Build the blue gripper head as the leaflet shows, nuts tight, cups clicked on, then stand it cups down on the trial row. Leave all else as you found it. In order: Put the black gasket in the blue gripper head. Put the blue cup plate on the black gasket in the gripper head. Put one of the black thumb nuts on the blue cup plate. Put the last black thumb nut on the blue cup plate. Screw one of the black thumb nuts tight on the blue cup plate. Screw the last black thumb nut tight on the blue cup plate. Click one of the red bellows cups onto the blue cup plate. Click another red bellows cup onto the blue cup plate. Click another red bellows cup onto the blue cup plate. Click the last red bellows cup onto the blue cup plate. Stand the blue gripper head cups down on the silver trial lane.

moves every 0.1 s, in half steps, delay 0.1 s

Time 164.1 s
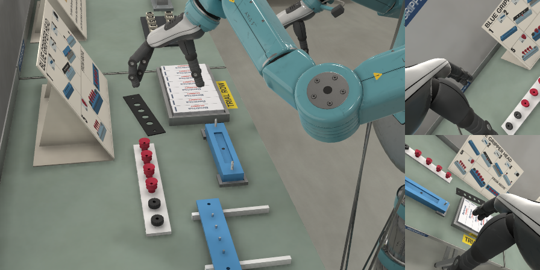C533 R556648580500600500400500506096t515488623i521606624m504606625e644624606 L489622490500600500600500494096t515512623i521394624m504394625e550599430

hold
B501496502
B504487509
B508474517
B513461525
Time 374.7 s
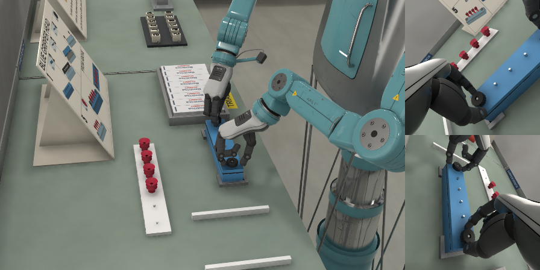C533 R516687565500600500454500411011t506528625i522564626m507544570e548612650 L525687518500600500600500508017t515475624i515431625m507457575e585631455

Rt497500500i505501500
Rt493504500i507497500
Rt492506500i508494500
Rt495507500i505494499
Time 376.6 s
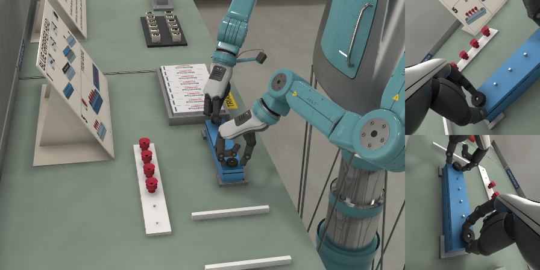C533 R516687565500600500454500411005t503532624i526560625m507544570e548612650 L525687518500600500600500508017t515475624i515431625m507457575e585631455

Rt498499500i503502500
Rt497501500i503499500
Rt496502500i503498500
Rt497503500i503497500
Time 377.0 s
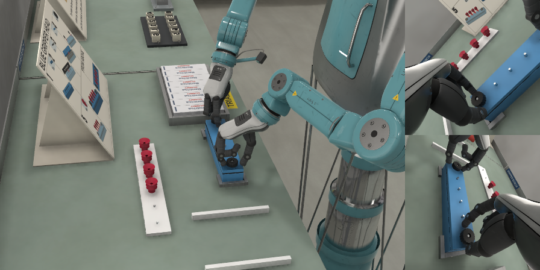C533 R516687565500600500454500411009t501530624i530564625m507544570e548612650 L525687518500600500600500508017t515475624i515431625m507457575e585631455

Rt501506500i499495499
Rt508510500i495490498
Rt512513499i492487496
Rt514509500i493490497
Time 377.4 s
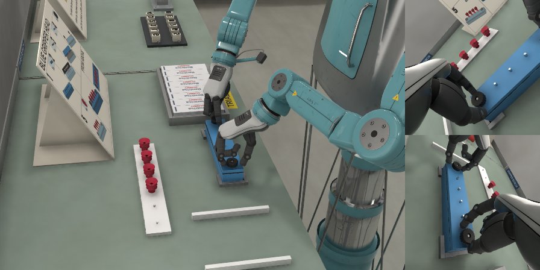C533 R516687565500600500453500411001t499534625i531558625m507544570e548612650 L525687518500600500600500508017t515475624i515431625m507457575e585631455

hold
Ri495491497
hold
hold
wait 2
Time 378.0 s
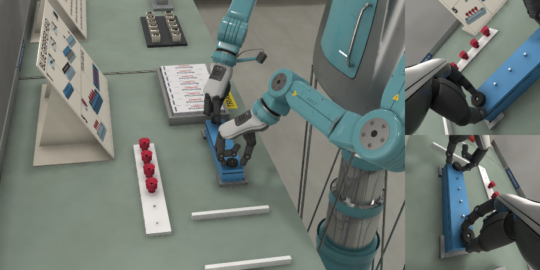C533 R516687565500600500454500411002t502534625i528558625m507544570e548612650 L525687518500600500600500508017t515475624i515431625m507457575e585631455

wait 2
Rt509513498i495489496
Rt505507499i498495498
Rt499500500i502502500
Rt497497500i503504500
Rt500495500i500506500
Rt506493500i494508500
Rt513493500i489507500
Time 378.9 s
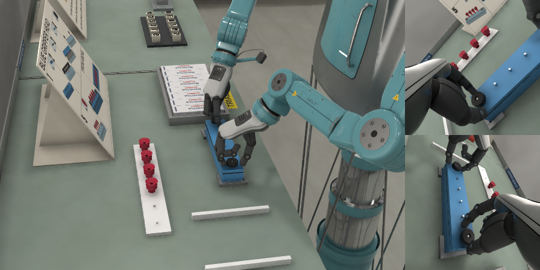C533 R516687565500600500454500411008t500531625i530563625m507544570e548612650 L525687518500600500600500508017t515475624i515431625m507457575e585631455

Rt514494499i487505500
Rt499501500i501500500
Rt503499499i496501500m500500503
Rt503499499i497501500m500500504
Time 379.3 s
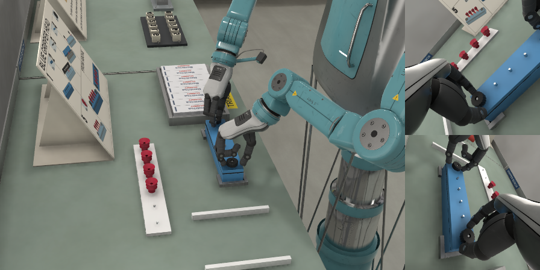C533 R516687565500600500453500411015t510526625i521568625m507544570e548612650 L525687518500600500600500508017t515475624i515431625m507457575e585631455

Rt506507499i493503500
Rt503506500i497498500
Rt501504500i499497500
Rt501498500i500496500
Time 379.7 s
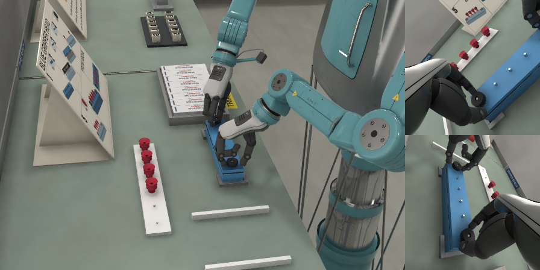C533 R516687565500600500453500412013t514528625i515569625m507543574e548612650 L525687518500600500600500508017t515475624i515431625m507457575e585631455

Ri500495500
hold
Ri500495500
Rt500505499i500497499
Rt501510498i501493498m500500498
Rt502515496i502488496m500500497
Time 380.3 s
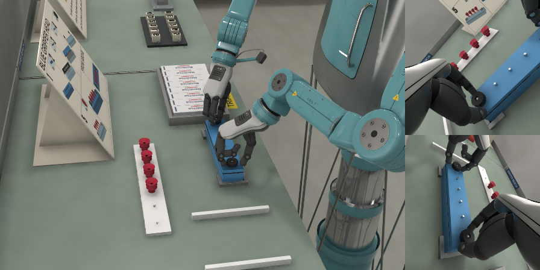C533 R516687565500600500454500411012t515527624i515564625m507544574e548612650 L525687518500600500600500508017t515475624i515431625m507457575e585631455

hold
Ri502487496m500500497
Rt501513497m500500497
Rm500500497
Rm500500497
hold
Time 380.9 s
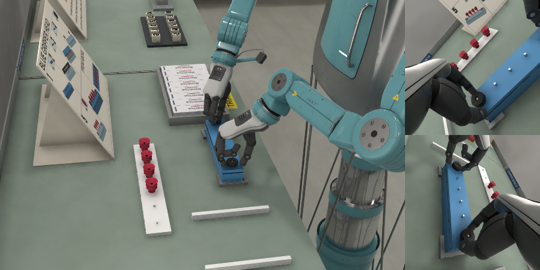C533 R516687565500600500453500411011t515528624i516564625m507544568e548612650 L525687518500600500600500508017t515475624i515431625m507457575e585631455

Rm500500497
hold
Rm500500497
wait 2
Rt501509498i501491498m500500502
Rt500497500i500503500m500500503
Rt499495500i501505500m500500504
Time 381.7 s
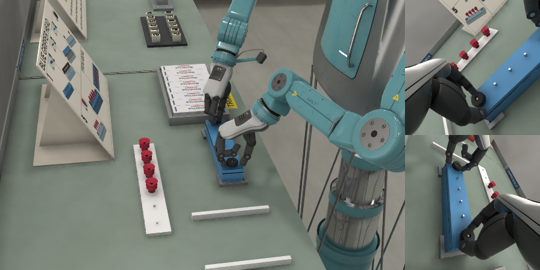C533 R516687565500600500453500411011t515528624i516564625m507544564e548612650 L525687518500600500600500508017t515475624i515431625m507457575e585631455

Rt494497500i506503500m500500503
Rt488501500i511499500m500500503
Rt485506500i514494500
Rt489508500i511492500m500500502
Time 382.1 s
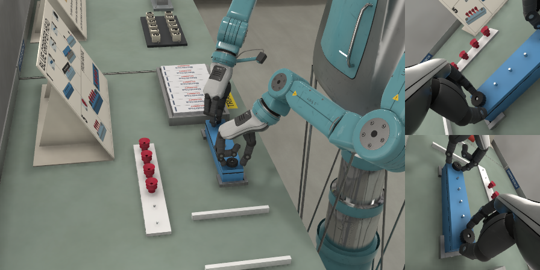C533 R516687565500600500453500411016t509524624i521567625m507544569e548612650 L525687518500600500600500508017t515475624i515431625m507457575e585631455

Rt497510500i504491499
Rt506512499i496488497
Rt511514499i492486496m500500501
Rt512509499i493490497
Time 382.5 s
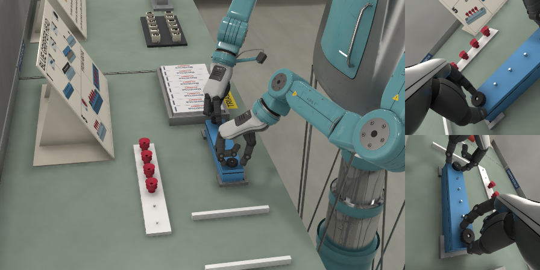C533 R516687565500600500453500411002t500534625i530557625m507544571e548612650 L525687518500600500600500508017t515475624i515431625m507457575e585631455

Rt513508499
Ri494491496m500500501
Rt513510498i494491496
Rt514510497i493491495
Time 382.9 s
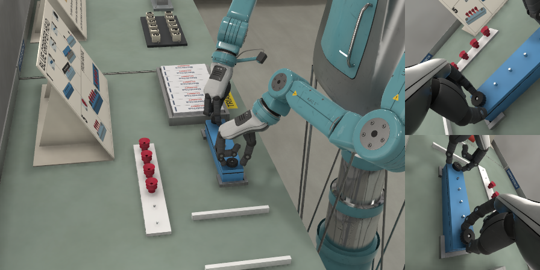C533 R516687565500600500454500411003t502533624i528558625m507544571e548612650 L525687518500600500600500508017t515475624i515431625m507457575e585631455

Rt515511496i493490495
Rt515511496i493489495
Rt515512497i494488496
Rt515514497
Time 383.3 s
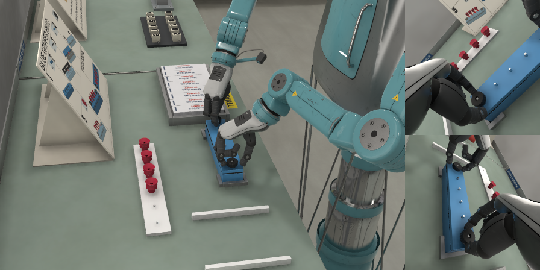C533 R516687565500600500454500411007t505530624i521562625m507544572e548612650 L525687518500600500600500508017t515475624i515431625m507457575e585631455

Rt511498501i497502500
Rt510496500i499505500
Rt507495500i499506500
Rt500497500i502504500
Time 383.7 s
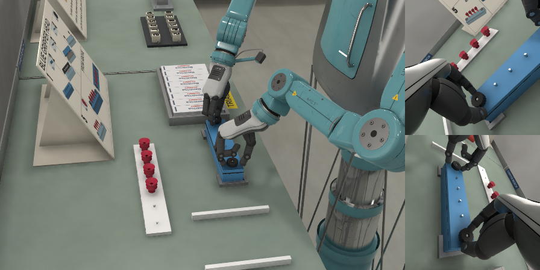C533 R515687565500600500454500411013t512527624i515565625m507544572e548612650 L525687518500600500600500508017t515475624i515431625m507457575e585631455

Rt491500500i509500500
Rt485504500i514495500
Rt485508500i515492500
Rt492509500i508492499
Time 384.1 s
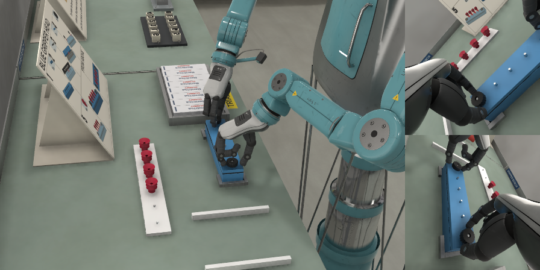C533 R516687565500600500453500411015t507525624i523567626m507544572e548612650 L525687518500600500600500508017t515475624i515431625m507457575e585631455

Rt502512499i499490498
Rt510514499i493487497
Rt511513498i492487496
Rt512508500i494490497
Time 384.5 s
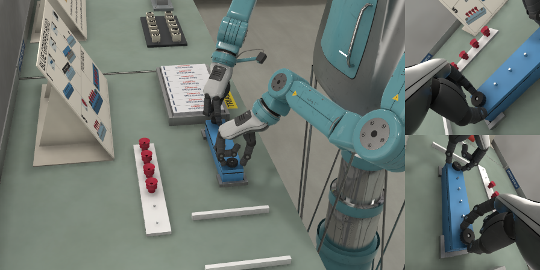C533 R516687565500600500453500411001t500535624i530557625m507544572e548612650 L525687518500600500600500508017t515475624i515431625m507457575e585631455

Rt512508499i494491496
Rt513508499
Rt513509498i494491496
Rt514509498
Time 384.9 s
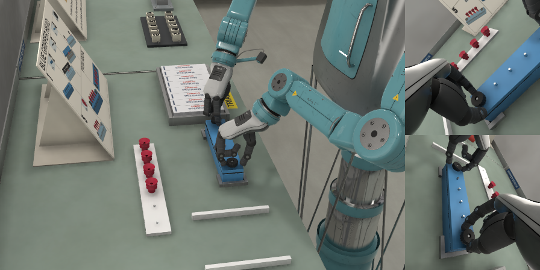C533 R516687565500600500454500411002t501534624i527558625m507544572e548612650 L525687518500600500600500508017t515475624i515431625m507457575e585631455

Rt515510497i494490495
hold
Rt515511497i495490495
Ri496489496
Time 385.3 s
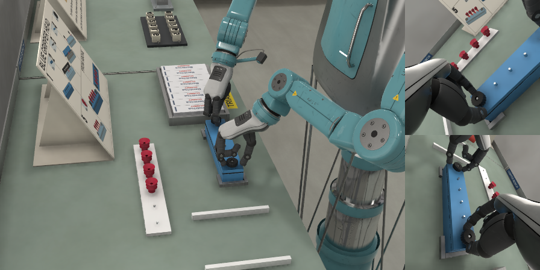C533 R516687565500600500454500411006t503531624i523560625m507544572e548612650 L525687518500600500600500508017t515475624i515431625m507457575e585631455

Rt508509498i498493497
Rt504500500i499501500
Rt503494500i501507500
Ri500506500
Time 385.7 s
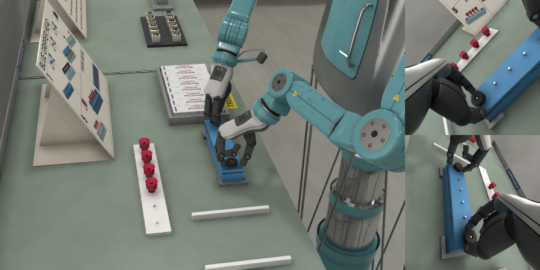C533 R516687565500600500454500411008t506529624i521562625m507544572e548612650 L525687518500600500600500508017t515475624i515430625m507457575e585631455

Rt504496500i498504500
Rt505498500i496502500
Rt505499500i495501500
Rt499500500i501500500
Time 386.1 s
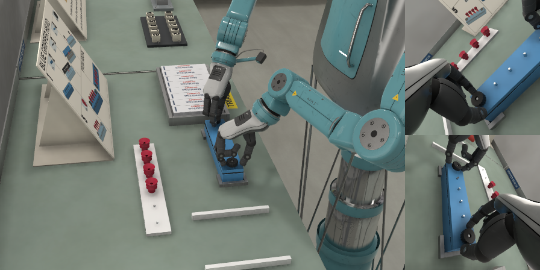C533 R516687565500600500454500411017t511524624i519568625m507544572e548612650 L525687518500600500600500508017t515475624i515431625m507457575e585631455

Rt501500500i499501500m500500501
Rt502500501i498501501m499500502
hold
Rt502505500i498498500
